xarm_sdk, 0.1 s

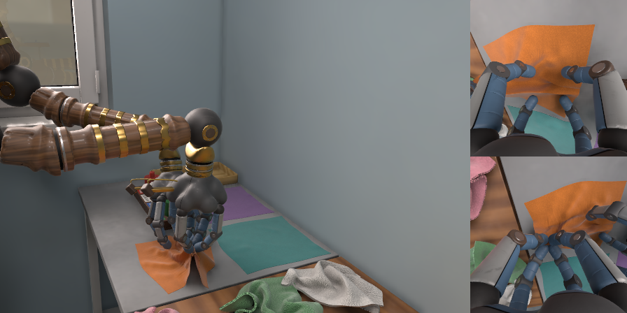R 432 -333 867, -2 9 -100, 92 40 1, 8, tips 0 -14 177, 13 -1 176, -1 13 176, -14 0 176. L 472 -205 809, -12 -34 -93, -44 86 -25, 72, tips 0 45 178, 46 0 178, 0 -46 179, -46 0 178. Base. Camera -47 -1023 1341, 63 72 -30, 76 -65 3
right.set_servo_cartesian([432.0, -333.5, 866.6, 179.2, -5.1, 113.8])
right.set_gripper_position(34)
right.move_thumb(0.0, -14.3, 177.1)
right.move_index(13.3, -0.7, 176.1)
right.move_middle(-0.7, 13.1, 176.5)
right.move_ring(-13.5, 0.3, 176.0)
left.set_servo_cartesian([472.0, -204.7, 809.4, -164.9, -14.8, -156.9])
left.set_gripper_position(311)
left.move_thumb(0.0, 45.0, 178.0)
left.move_index(46.0, 0.1, 178.4)
left.move_middle(-0.2, -46.1, 178.5)
left.move_ring(-46.2, -0.3, 178.3)
base.move(0.0, 0.0, 0.0)

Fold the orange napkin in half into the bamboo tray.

right.set_servo_cartesian([432.2, -333.5, 866.5, 179.2, -5.2, 113.8])
right.set_gripper_position(23)
right.move_thumb(0.0, -14.2, 176.7)
right.move_index(11.7, -0.4, 175.2)
right.move_middle(-0.2, 12.1, 176.0)
right.move_ring(-11.6, 0.0, 175.0)
left.set_servo_cartesian([470.7, -202.7, 806.4, -165.3, -14.2, -156.8])
left.set_gripper_position(222)
left.move_thumb(0.0, 36.0, 175.0)
left.move_index(31.0, 0.1, 173.4)
left.move_middle(-0.2, -31.1, 173.5)
left.move_ring(-31.2, -0.3, 173.3)
base.move(-0.1, 0.0, 0.0)
